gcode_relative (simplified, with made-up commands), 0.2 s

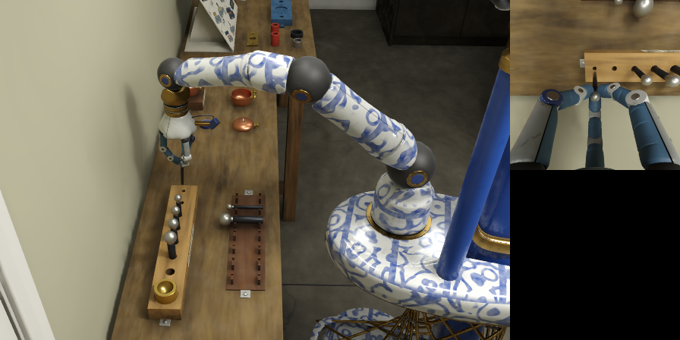R 624 24 147, 0 0 -100, 27 96 1, 4, tips 0 -11 145, 9 6 145, -7 4 145. Base. Camera 149 1090 1060, 19 -75 -63, -97 -26 1

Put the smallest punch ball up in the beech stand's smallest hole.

G91 G1 X-0.7 Y0.3 Z-14.6 A0.0 B0.0 C0.0 S0.0
